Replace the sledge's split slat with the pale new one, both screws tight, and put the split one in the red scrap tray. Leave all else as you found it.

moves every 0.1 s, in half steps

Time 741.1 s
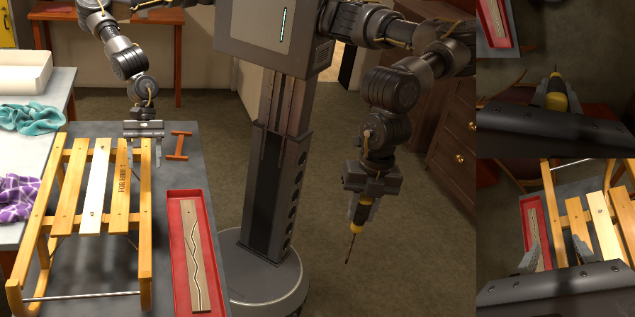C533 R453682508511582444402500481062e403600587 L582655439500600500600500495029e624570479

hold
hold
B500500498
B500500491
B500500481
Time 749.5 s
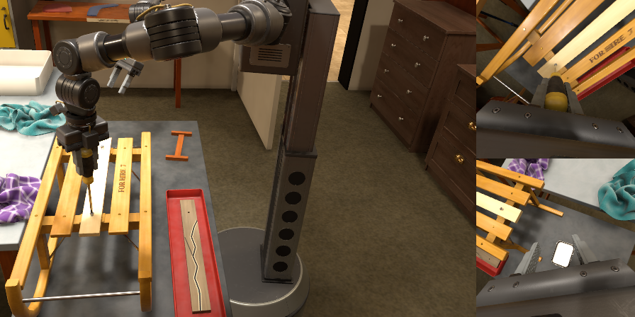C533 R403682628461582458427500568062e438600715 L423670482500600500575500566029e477574473

L498504501500526500500
hold
hold
L500496500501496502500
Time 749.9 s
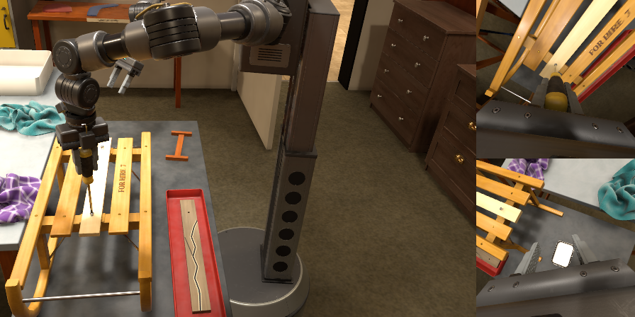C533 R403682628461582458427500568062e438600715 L422670482501600499582500557029e476574473

L500488500501484502500
L500488500501446502500
L501496502500406500500
L501500502500384500500
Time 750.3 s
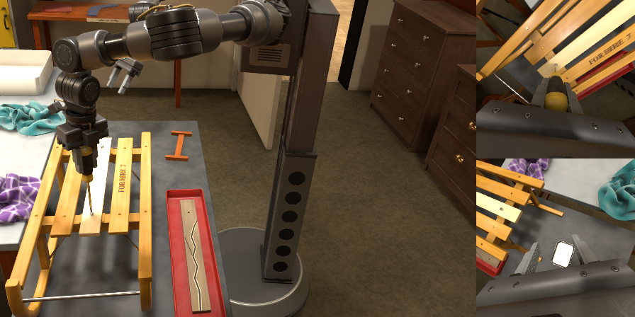C533 R403682628461582458427500568062e438600715 L422668482500600500557500582029e478575472

L501500502500380500500
L500500500500378500500
L502500499500380500500
L500498500500380500500
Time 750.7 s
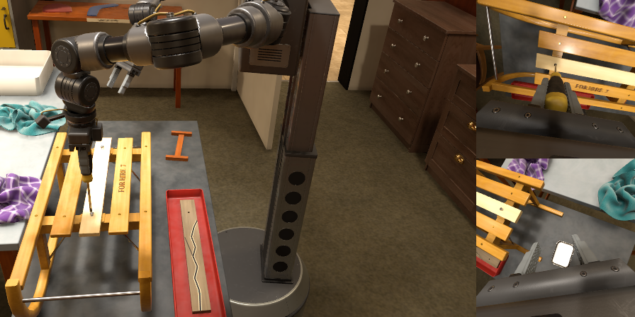C533 R403682628461582458427500568062e438600715 L422668483500600500475500597029e478579471

L500498500500380500500e500504500
L500500500500378500500e500496500
L501498502498378501500
L501498502500380500500e500502500
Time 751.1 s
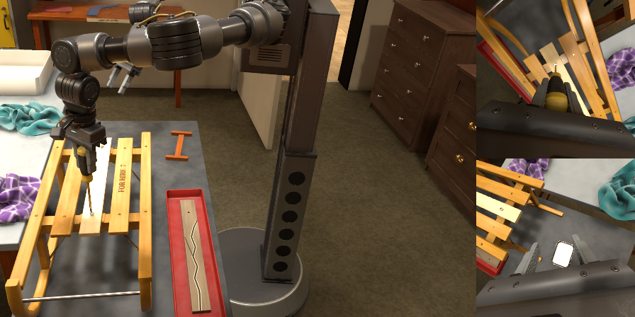C533 R403682628461582458427500568062e438600715 L422668483500600500410500543029e478579471

L500500500500382500500e500496500
L500500500500380500500e500494500
L498498501500378500500
L500498500500378500500e500504500
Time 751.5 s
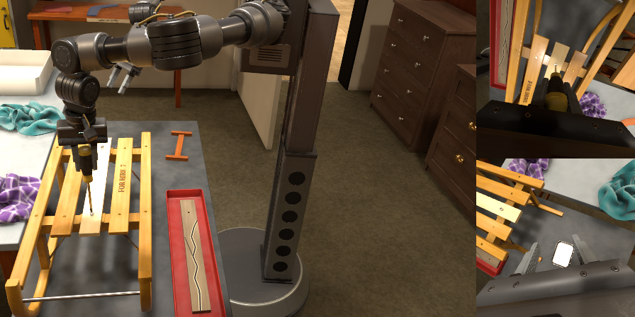C533 R403682628461582458427500568062e438600715 L422668483500600500408500460029e478579471

L500500500500380500500e500496500
L501500502501380502500
L501498502501380502500e502500499
L502500499500378500500e500498500
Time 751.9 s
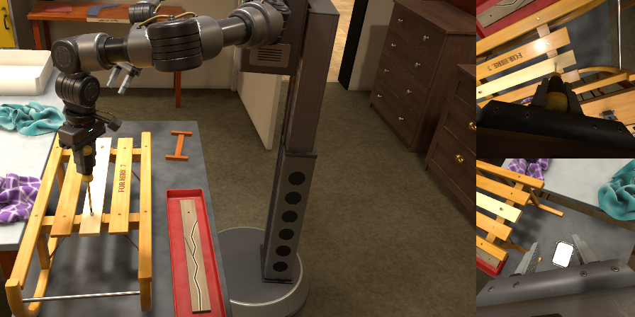C533 R403682628461582458427500568062e438600715 L422668483500600500470500404029e478579471

L500498500500378500500
L500500500500380500500e500506500
L502500499500388500500
L500504500501426502500
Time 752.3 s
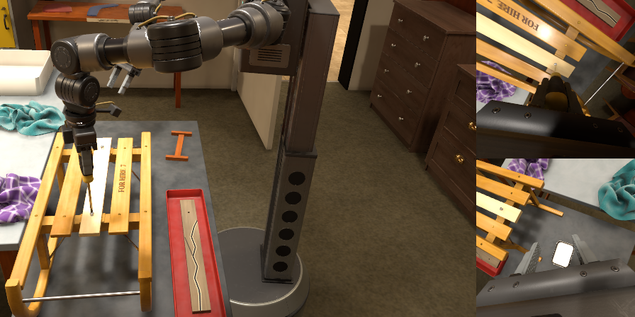C533 R403682628461582458427500568062e438600715 L422668482500600500552500415029e478580471

L500510500501480502500
L501510502500544500500
L498506501500592500500e494490505
L498504501500618500500
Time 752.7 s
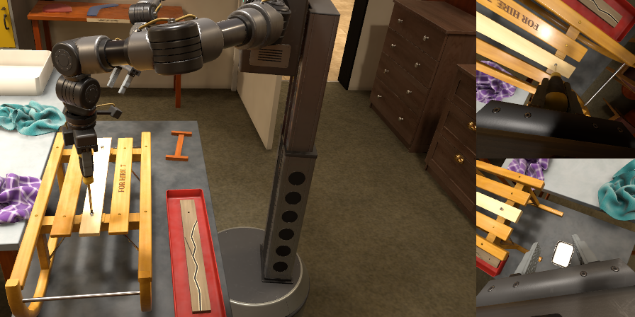C533 R403682628461582458427500568062e438600715 L422670482500600500535500406029e478580471

L500504500500622500500
L500504500500624500500
L500504500500622500500
L500504500498622501500
